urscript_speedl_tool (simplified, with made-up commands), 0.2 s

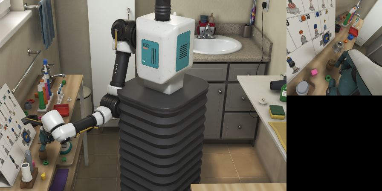R -435 937 1383, -25 97 -5, -19 0 98, 20, tips 17 23 106, 17 71 108, 6 44 74, -10 40 66, -22 39 60. Base. Camera 1040, 0 44 90, 100 0 0

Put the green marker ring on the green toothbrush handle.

speedl(in_tool([-0.081, 0.033, 0.157, -0.26, 0.00, 0.96]), a=5)
rq_move(201)
set_thumb([0.000, 0.000, 0.000])
set_index([0.000, 0.000, 0.000])
set_middle([0.000, 0.000, 0.000])
set_ring([0.000, 0.000, 0.000])
set_little([0.000, 0.000, 0.000])
set_base([0.000, 0.000, 0.00])
